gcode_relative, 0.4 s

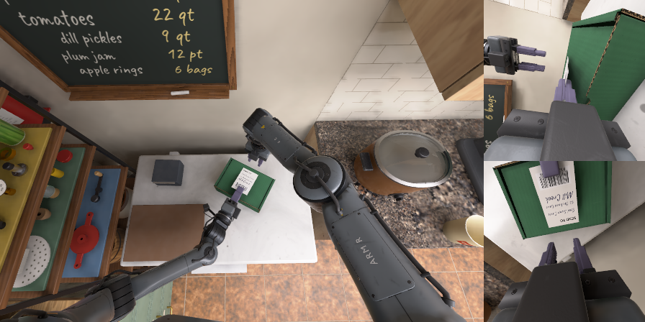R 540 -12 1014, -11 5 -99, 37 93 0, 35. L 414 38 968, 91 -36 -21, -19 8 -98, 0. Base. Camera 215 7 1828, 36 4 -93, 12 -99 0

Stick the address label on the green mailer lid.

T2 G91 G1 X-2.8 Y1.8 Z-7.3 A0.0 B0.0 C0.0 S0.4
